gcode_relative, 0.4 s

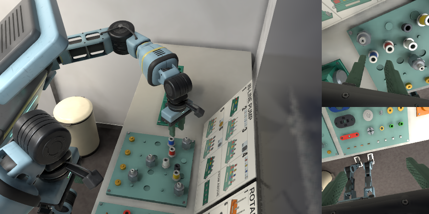R 423 -280 378, 0 0 -100, 0 -100 0, 110. L 592 200 111, 0 0 -100, -59 -81 0, 35. Base. Camera 675 -589 982, -13 71 -69, 99 17 -1

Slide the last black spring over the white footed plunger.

T2 G91 G1 X15.2 Y-74.6 Z-21.6 A0.3 B0.0 C-11.0 S35.4
